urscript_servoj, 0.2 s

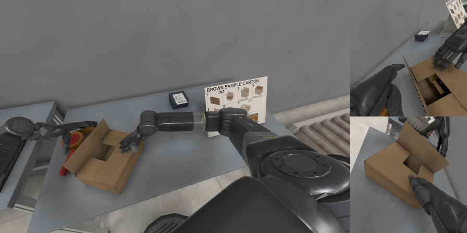R joints 52 35 -72 102 50 -66 21, 435 -84 107, -13 -12 -98, 73 66 -18, 32, tips 56 104 74, 27 144 97, 4 157 97, -18 145 97, -39 123 85. L joints 58 24 -50 59 83 -68 -24, 579 116 167, -23 -20 -95, -68 74 1, 96, tips -20 24 108, 25 -132 109, 4 -148 107, -17 -139 103, -31 -110 98. Torso joints 367. Base. Head -32 46. Camera 62 -43 700, 58 -37 -72, -53 -85 0
servoj([0.9131, 0.6190, -1.2485, 1.7881, 0.8705, -1.1575, 0.3708]) # right
rq_move(171) # right
set_thumb([0.056, 0.104, 0.074]) # right
set_index([0.027, 0.144, 0.097]) # right
set_middle([0.004, 0.157, 0.097]) # right
set_ring([-0.018, 0.145, 0.097]) # right
set_little([-0.039, 0.123, 0.085]) # right
servoj([1.0193, 0.4224, -0.8675, 1.0234, 1.4485, -1.1842, -0.4191]) # left
rq_move(0) # left
set_thumb([-0.020, 0.024, 0.108]) # left
set_index([0.025, -0.132, 0.109]) # left
set_middle([0.004, -0.148, 0.107]) # left
set_ring([-0.017, -0.139, 0.103]) # left
set_little([-0.031, -0.110, 0.098]) # left
set_torso([0.367])
set_base([0.000, 0.000, 0.0000])
set_head([-0.5600, 0.8034])

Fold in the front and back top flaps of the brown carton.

servoj([0.9181, 0.6079, -1.2569, 1.7683, 0.8876, -1.1742, 0.3584]) # right
rq_move(179) # right
set_thumb([0.055, 0.104, 0.075]) # right
set_index([0.027, 0.143, 0.098]) # right
set_middle([0.005, 0.152, 0.104]) # right
servoj([0.9907, 0.4493, -0.9011, 1.1363, 1.4326, -1.1523, -0.3288]) # left
set_middle([0.005, -0.148, 0.107]) # left
set_little([-0.031, -0.110, 0.099]) # left
set_base([0.000, 0.000, 0.0001])
set_head([-0.5576, 0.8028])
